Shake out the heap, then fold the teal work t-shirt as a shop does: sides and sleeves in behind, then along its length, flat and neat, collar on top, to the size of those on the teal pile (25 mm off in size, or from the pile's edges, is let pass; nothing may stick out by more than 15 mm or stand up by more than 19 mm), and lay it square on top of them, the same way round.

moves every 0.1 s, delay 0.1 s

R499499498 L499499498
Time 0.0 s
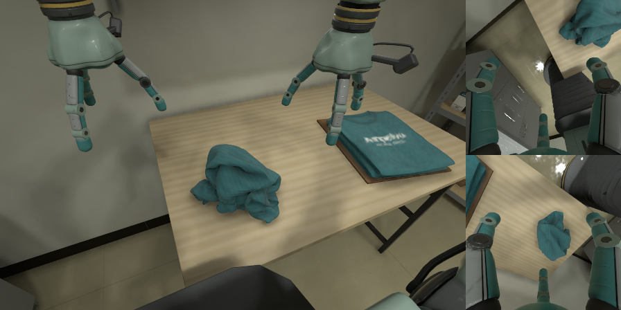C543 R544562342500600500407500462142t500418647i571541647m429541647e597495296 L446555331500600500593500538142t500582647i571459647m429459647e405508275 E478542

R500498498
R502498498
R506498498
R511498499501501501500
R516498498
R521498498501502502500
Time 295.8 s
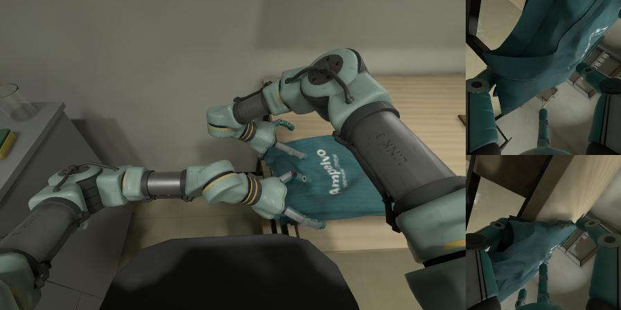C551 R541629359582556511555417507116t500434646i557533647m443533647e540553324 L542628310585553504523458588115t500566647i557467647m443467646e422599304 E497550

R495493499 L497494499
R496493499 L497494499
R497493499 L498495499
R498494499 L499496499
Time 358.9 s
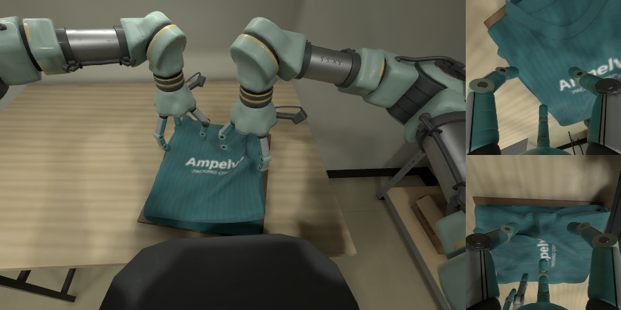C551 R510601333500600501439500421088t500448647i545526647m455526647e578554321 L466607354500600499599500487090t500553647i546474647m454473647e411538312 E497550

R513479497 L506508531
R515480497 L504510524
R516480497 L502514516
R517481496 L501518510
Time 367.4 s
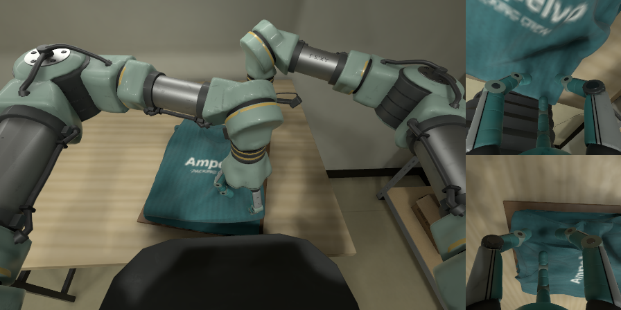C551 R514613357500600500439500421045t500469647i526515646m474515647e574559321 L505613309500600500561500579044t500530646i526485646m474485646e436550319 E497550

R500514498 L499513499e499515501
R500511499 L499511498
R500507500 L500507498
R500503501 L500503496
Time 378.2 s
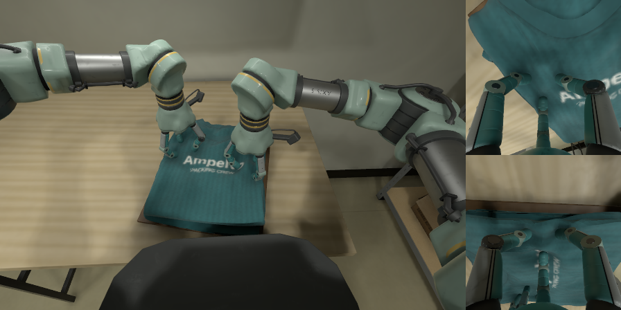C551 R510618333500600501439500421045t500470646i526515647m473515647e578566320 L464618351500600500599500487045t500530647i526485647m473484647e407544311 E497550

R501482499 L499481499m499499500
R501477499 L499477499m499500500
R502475498 L499474499i500501500m500501500
R503473498i499500500 L499474499m501501500
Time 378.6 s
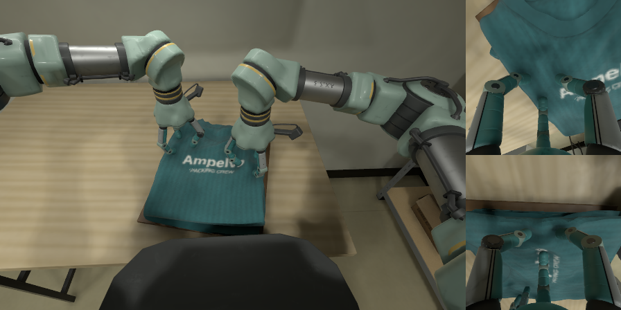C551 R510612333500600501439500421045t500469646i527516647m474515647e578562320 L464612350500600500599500487046t500530646i527484647m473484647e407540310 E497550

R505473497 L497474498
R507473496 L495473497
R510474494m499500500 L491474496
R513475493 L489474495
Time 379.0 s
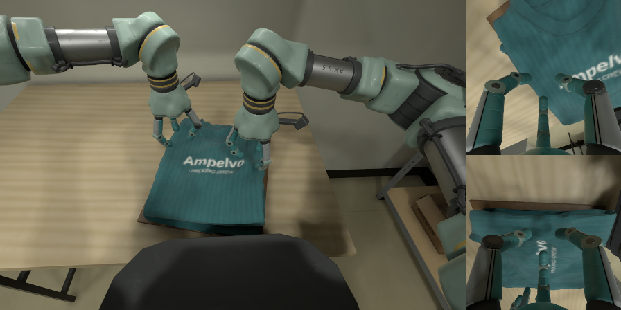C551 R512604332500600501439500421045t500469646i526516647m474515647e580557320 L463604350500600500599500487045t500530646i527485647m473485647e406535309 E497550

R515477492 L487476494
R515478491 L487477493
R516480491 L487480494
R515483491 L487482494
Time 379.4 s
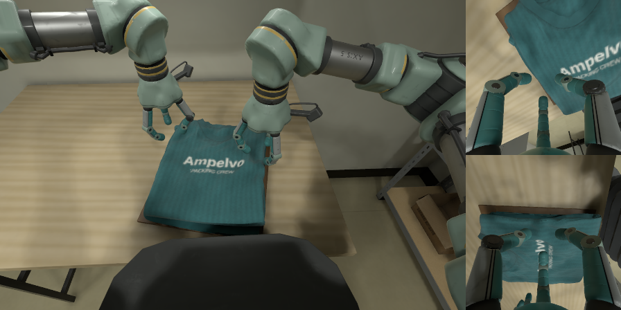C551 R516598330500600501439500421045t500469646i526515647m473515647e584552319 L459597349500600501599500487045t500530646i527485647m474485647e402531306 E497550

R511488494 L491487495
R507493496 L494492497
hold
hold
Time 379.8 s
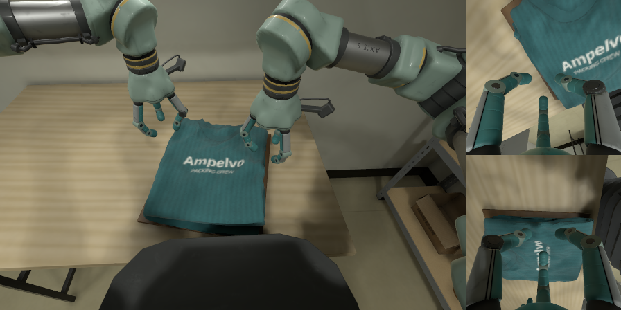C551 R519595329500600501439500421045t500469646i526515647m473515647e587551318 L456594348500600500599500487045t500530646i527485647m474485647e401529305 E497550

hold
hold
R496501503 L501499489
R491503507 L502500480
R487506511 L503502472
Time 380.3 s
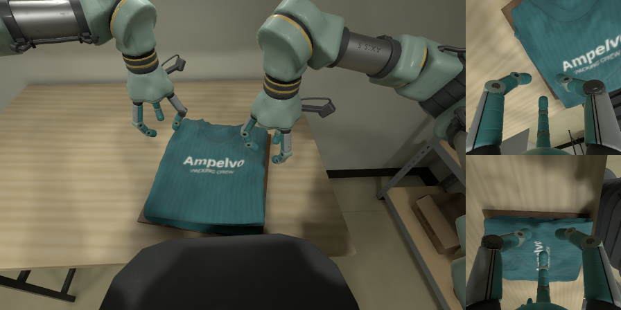C551 R519595329500600500439500421045t500469646i526515647m473515647e586550318 L456594347500600500599500487045t500530646i527485647m474485647e399529304 E497550

R484508513 L503504469
R484511514 L503507467
R484512514 L504509466
R485514513e483513505 L504511467e495506498
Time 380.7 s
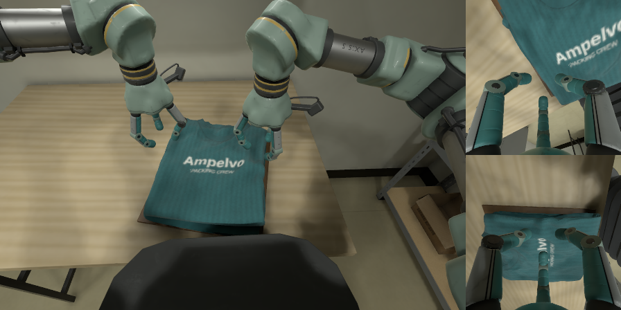C551 R514598334500600500439500421045t500469646i526515647m473515647e581552320 L457596338500600501599500487045t500530646i527485647m474485647e396530302 E497550

R486515512 L504513468e492511498
R487516510 L503515470e493513499
R489517509 L503517473e494515500
R491518507 L502518477e496516501
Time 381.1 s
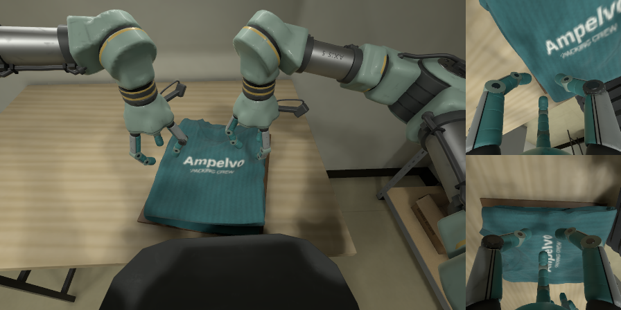C551 R510603338500600500439500421045t500469646i526515647m473515647e577556321 L458601329500600501599500487045t500530646i527485647m474485647e394533301 E497550

R494519505 L503519480
R496520503 L503520483
R497521502 L503521486
R497521502 L502523489
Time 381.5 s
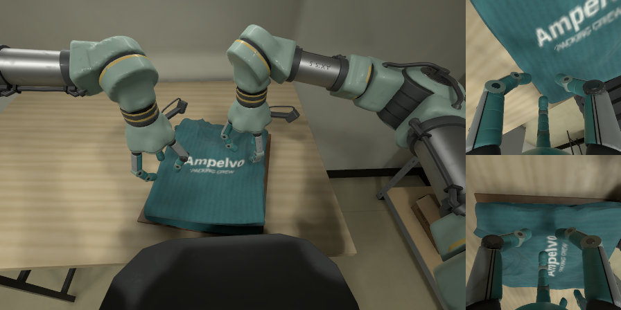C551 R508608339500600500439500421045t500469646i526515647m473515647e575559321 L459606323500600500599500487045t500530646i527485647m474485647e393536302 E497550

R498521501 L501525491
R498519501 L501525493
R499518500 L501524494
R500513499 L501516496
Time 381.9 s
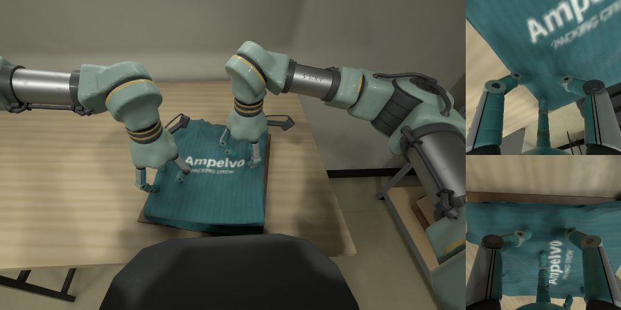C551 R507616340500600500439500421045t500469646i526515647m473515647e574564321 L459614320500600500599500487045t500530646i527485647m474485647e393542303 E497550

L501509497500501500500
Ri501500500
Li499500500
hold
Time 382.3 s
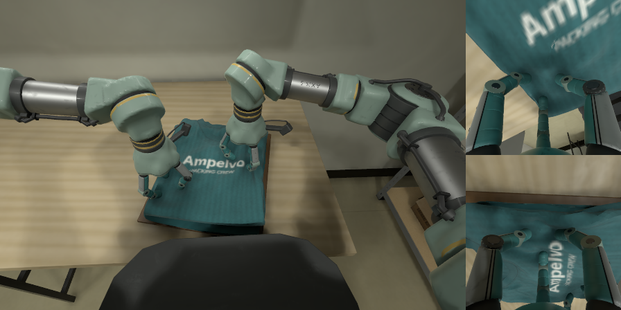C551 R507618341500600500439500421044t500469646i526515646m474515646e574565321 L459618320500600500599500487045t500530646i527485647m474485647e393544303 E497550

hold
Ri502501501
Lt500501501
hold
Rm500501500
Lm499500500
hold
R501500499i502501502 L500499499t500501500i499500500
R501493499 L500491499
R501485499 L500482499m499500500
R501477499i502501501m499501501 L500474499
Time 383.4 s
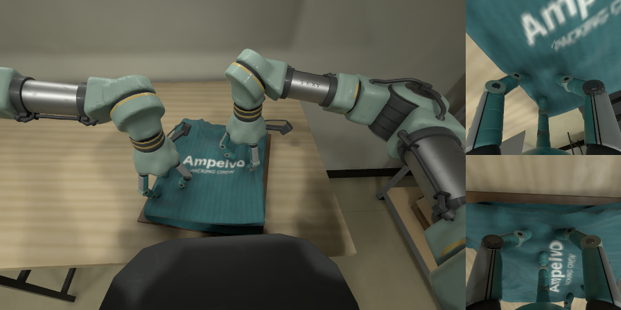C551 R507617340500600500439500421045t500469646i527515647m474515646e574564321 L459616320500600500599500487045t500531647i526485647m473485647e393543303 E497550

R502471498 L500469499
R503467498500497500500i500500499m500499500 L499467500t500499500m501500500
R504467497500494500500i499499499 L497466502m501500500
R507467497500491500500 L494466505i501500500
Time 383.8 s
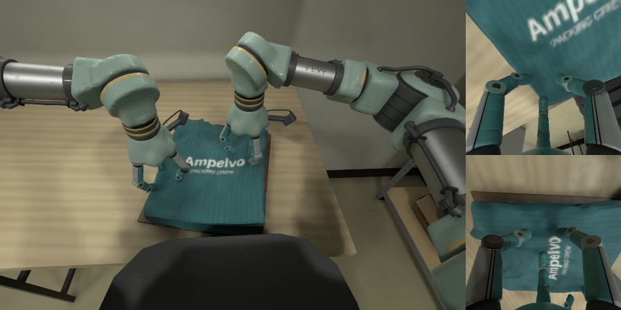C551 R507608340500600500441500419046t500469646i527516647m473515647e575558322 L459607320500600500599500487045t500530647i526485647m474485647e392537301 E497550

R511467496500489500500 L492467509
R517468495500488500500 L488467514
R521468494500488500500 L486469518
R525470494500488500500 L483470522
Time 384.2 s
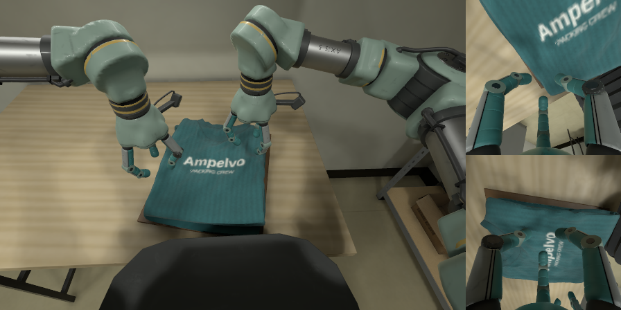C551 R511598339500600501451500413045t500469646i527515647m473515647e579550321 L456597324500600500599500487045t500530647i527485647m474485647e390531298 E497550

R528472493500488500500 L481472525
R530474492500488500500 L479475527
R531477492500489500500 L478478528
R531479491499490500500 L478481528
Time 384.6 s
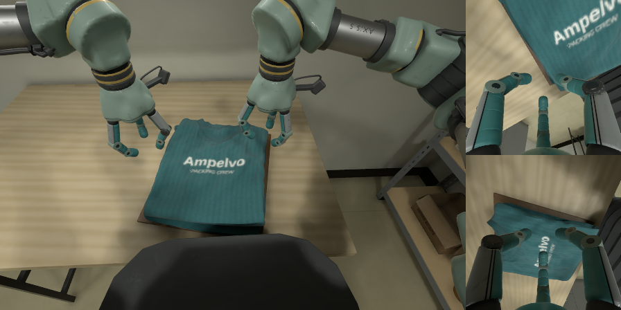C551 R519591338500600501461501408045t500469646i527515647m473515647e584545318 L450590331500600500599500487045t500530647i527485647m474485647e389528296 E497550

R529482492500491500500 L479484526
R521488494 L485489519
R512493496500496500500
hold
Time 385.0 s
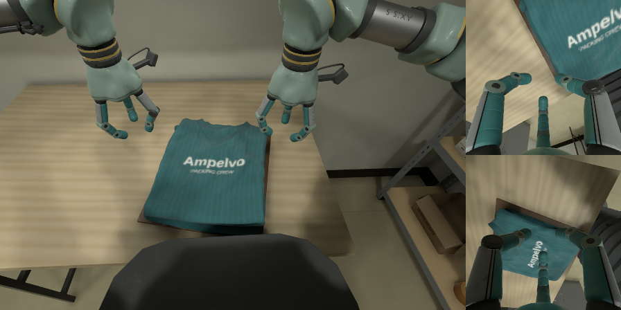C551 R527586336500600501469500405045t500469646i527515647m473515647e593541314 L444586339500600500599500487045t500530647i527485647m474485647e389525295 E497550

R502498499 L499498500
hold
hold
L506500507
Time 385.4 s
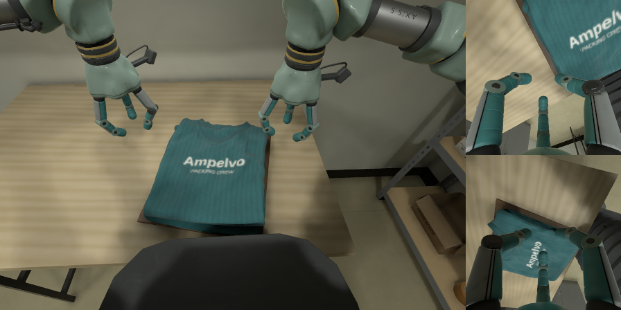C551 R528586336500600500470500405045t500469646i527515647m473515647e593541314 L444586339500600500599500487045t500530647i527485647m474485647e389525295 E497550

L513502516
L519504525
L522507529
L523509531
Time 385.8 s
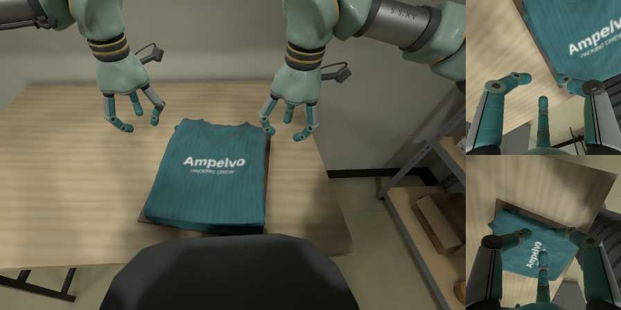C551 R528586336500600500470500405045t500469646i527515647m473515647e593541314 L448587346500600500599500487045t500530647i527485647m474485647e395525300 E497550

L524512531
L524515530
L524517529
L523520528
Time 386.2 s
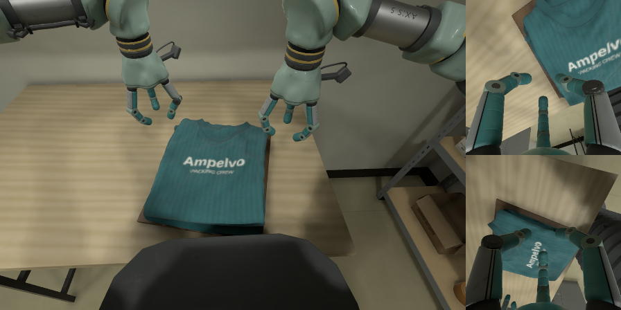C551 R528586335500600500470500405045t500469646i527515647m473515647e593541314 L454590354500600500599500487045t500530647i527485647m474485647e402527305 E497550

L522521527
L520523525
L519523522
L518524519
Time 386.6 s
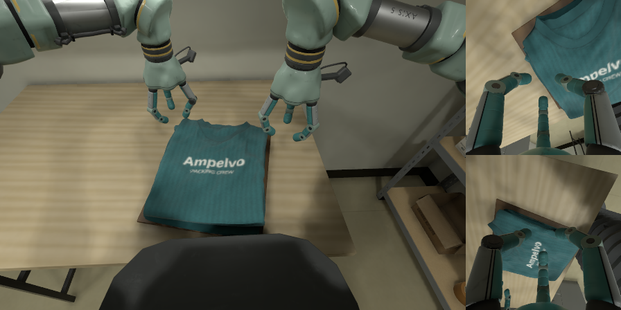C551 R528586335500600500470500405045t500469646i527515647m473515647e593541314 L462598364500600500599500487045t500530647i527485647m474485647e414533312 E497550

L516525516
L514526514
L511526511
L508519507
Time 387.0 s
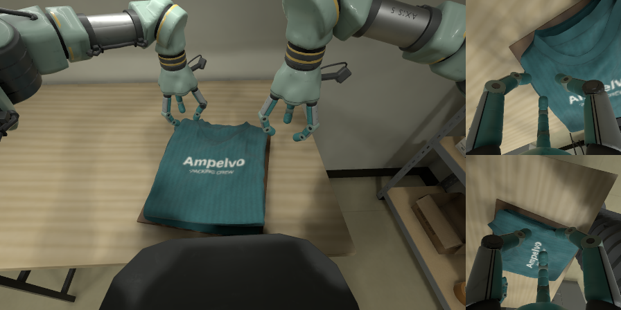C551 R528586335500600500470500405045t500469646i527515647m473515647e593541314 L466606369500600500599500487045t500530647i527485647m474485647e421539315 E497550

hold
hold
hold
hold
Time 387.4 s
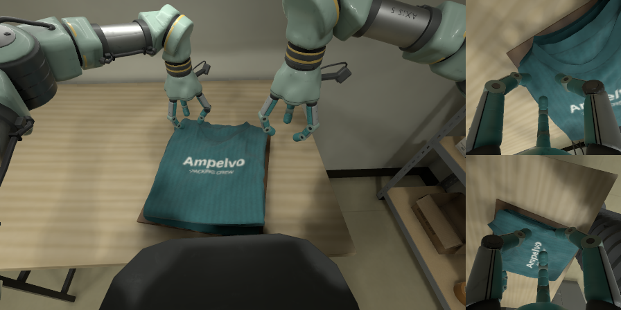C551 R528586335500600500470500405045t500469646i527515647m473515647e593541314 L468609370500600500599500487045t500530647i527485647m474485647e422541316 E497550

hold
hold
hold
L498498498
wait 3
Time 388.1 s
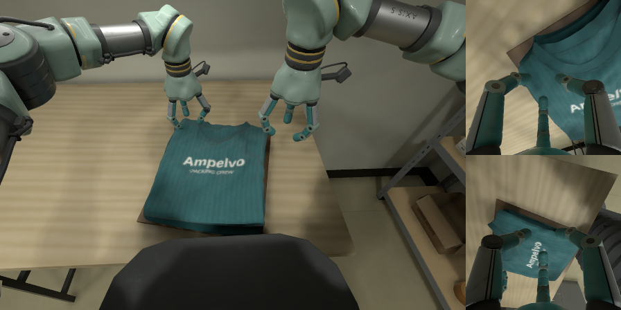C551 R528586335500600500470500405045t500469646i527515647m473515647e593541314 L467609370500600500599500487045t500530647i527485647m474485647e422540316 E497550

hold
L500502499
L500505499
L500510499
L500512499
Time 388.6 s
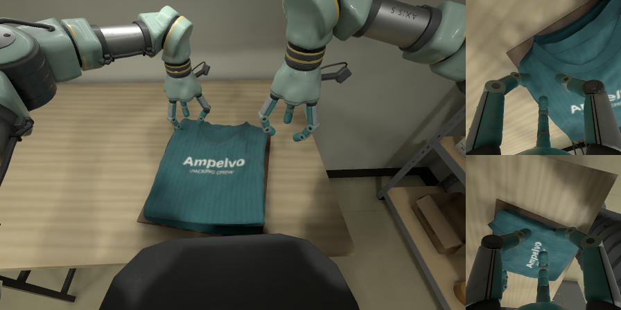C551 R528586335500600500470500405045t500469646i527515647m473515647e593541314 L467610370500600500599500487045t500530647i527485647m474485647e422541316 E497550

L499513499
L499513499
L499513498
L499511498
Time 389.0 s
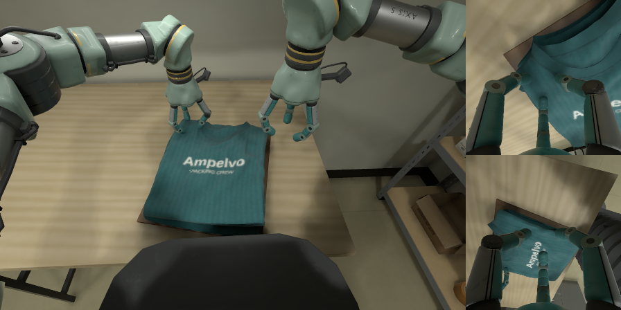C551 R528586335500600500470500405045t500469646i527515647m473515647e593541314 L467614370500600500599500487045t500530647i527485647m474485647e422543316 E497550

L498507498
L497503499
L496500499
L495499499
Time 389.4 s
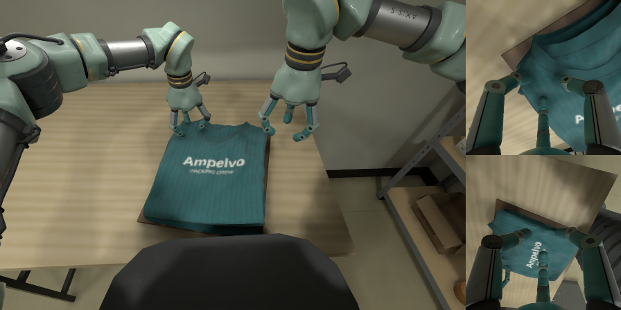C551 R528586335500600500470500405045t500469646i527515647m473515647e593541314 L467617370500600500599500487045t500530647i527485647m474485647e422545316 E497550

L495499499
L495499499m499500500
L495499499
L495499499
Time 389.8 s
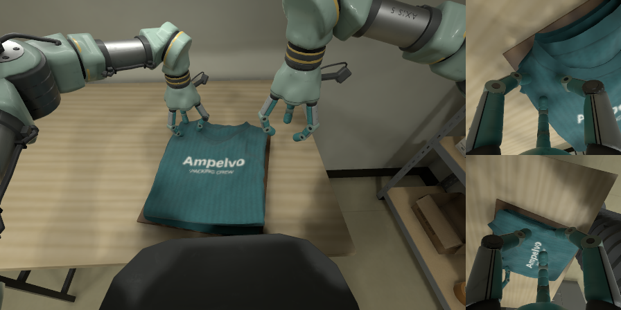C551 R528586335500600500470500405045t500469646i527515647m473515647e593541314 L465617370500600500599500487045t500530647i527485647m474485647e421545316 E497550

L495499499
L495499498m500499500
hold
L497497498
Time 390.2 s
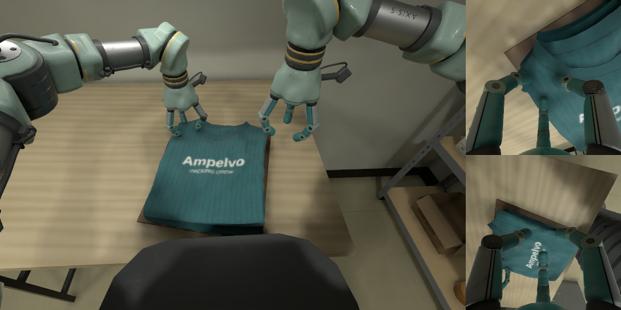C551 R528586335500600500470500405045t500469646i527515647m473515647e593541314 L464617370500600500599500487045t500530647i527485647m474485646e420545316 E497550

L498490499
L499481499
L499474499
L499469499
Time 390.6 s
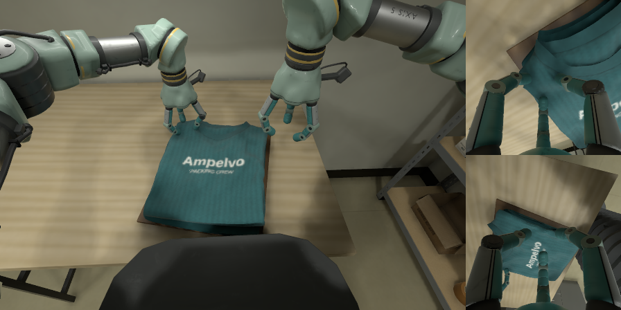C551 R528586335500600500470500405045t500469646i527515647m473515647e593541314 L464614370500600500599500487045t500530647i527485647m474485646e419544315 E497550

L497468498
L495467498
L490468496
L486468496
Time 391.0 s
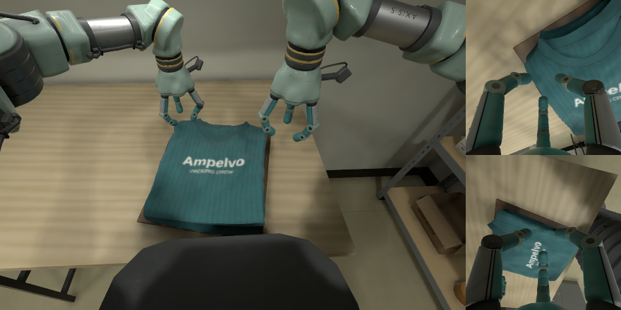C551 R528586335500600500470500405045t500469646i527515647m473515647e593541314 L463605370500600500599500487045t500530647i527485647m474485646e419538315 E497550

L480469494
L476469494
L471471492
L469472492
